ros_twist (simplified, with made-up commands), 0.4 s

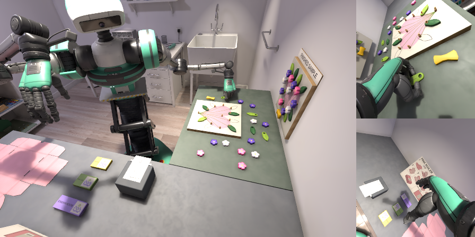R 487 -97 390, 0 0 -100, 100 0 0, 96, tips 15 -12 123, 21 106 124, 4 106 125, -13 107 122, -28 104 102. L 62 664 0, -8 1 -100, -97 25 8, 11, tips 18 -28 107, 18 -65 108, 6 -44 69, -10 -40 61, -21 -40 55. Base. Camera 961 198 667, -75 10 -65, 19 98 -7

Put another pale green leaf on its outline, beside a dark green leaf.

right_twist: {linear: {x: 0.000, y: 0.000, z: 0.000}, angular: {x: 0.00, y: 0.00, z: 0.00}}
right_gripper: {position: 0.096}
right_thumb: {thumb_x: 0.000, thumb_y: 0.000, thumb_z: 0.000}
right_index: {index_x: 0.000, index_y: 0.000, index_z: 0.000}
right_middle: {middle_x: 0.000, middle_y: 0.000, middle_z: 0.000}
right_ring: {ring_x: 0.000, ring_y: 0.000, ring_z: 0.000}
right_little: {little_x: 0.000, little_y: 0.000, little_z: 0.000}
left_twist: {linear: {x: 0.077, y: -0.005, z: 0.066}, angular: {x: 0.00, y: 0.00, z: 0.31}}
left_gripper: {position: 0.000}
left_thumb: {thumb_x: 0.000, thumb_y: 0.000, thumb_z: 0.000}
left_index: {index_x: 0.000, index_y: 0.000, index_z: 0.000}
left_middle: {middle_x: 0.000, middle_y: 0.000, middle_z: -0.009}
left_ring: {ring_x: 0.000, ring_y: -0.002, ring_z: -0.007}
left_little: {little_x: -0.002, little_y: -0.001, little_z: -0.006}
cmd_vel: {linear: {x: 0.000, y: 0.000}, angular: {z: 0.000}}
